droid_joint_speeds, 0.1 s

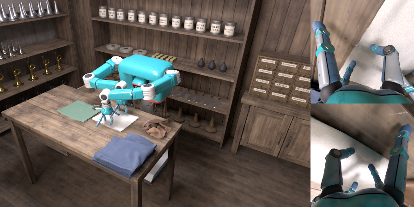R joints 82 23 -70 110 81 -95 24, 338 -6 828, 0 0 -100, 23 97 0, 50, tips 0 -32 124, 92 0 112, 0 31 123, -96 0 108. L joints 95 19 -83 68 -85 82 -35, 504 -6 830, 0 1 -100, -22 -98 0, 50, tips 0 31 123, 92 0 112, 0 -32 123, -96 0 108. Torso joints 344. Base. Camera 1506 957 1774, -75 -43 -50, -51 86 3

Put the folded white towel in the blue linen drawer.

[-0.01, 0.00, -0.01, 0.00, -0.01, 0.01, 0.00, 0.60, 0.000, 0.000, 0.000, 0.000, 0.000, 0.000, 0.000, 0.000, 0.000, 0.000, 0.000, 0.000, 0.00, -0.01, 0.00, -0.02, 0.00, 0.00, -0.01, 0.61, 0.000, 0.000, 0.000, 0.000, 0.000, 0.000, 0.000, 0.000, 0.000, 0.000, 0.000, 0.000, 0.000, 0.000, 0.000, 0.00]
